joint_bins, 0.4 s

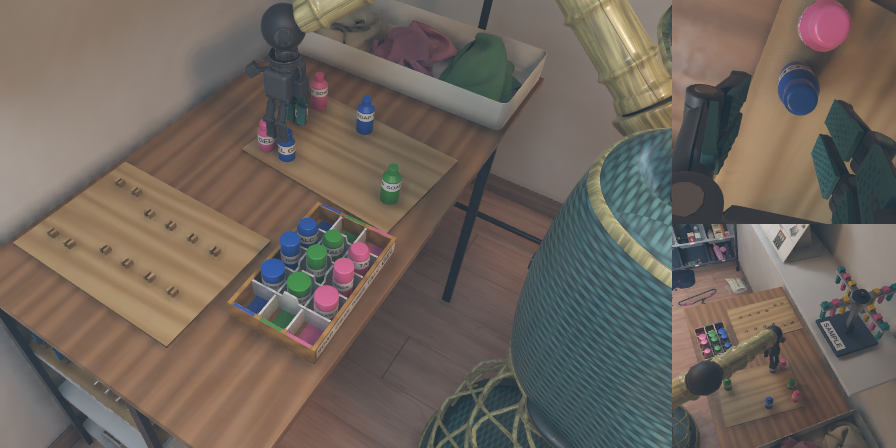R joints 131 7 39 88 -38 -60 36, 795 26 917, 0 1 -100, 17 -99 -1, 60. Torso joints 498. Camera 58 753 1726, 42 -53 -74, -76 -65 3

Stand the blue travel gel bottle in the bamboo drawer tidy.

126 129 126 123 128 126 123 137 128
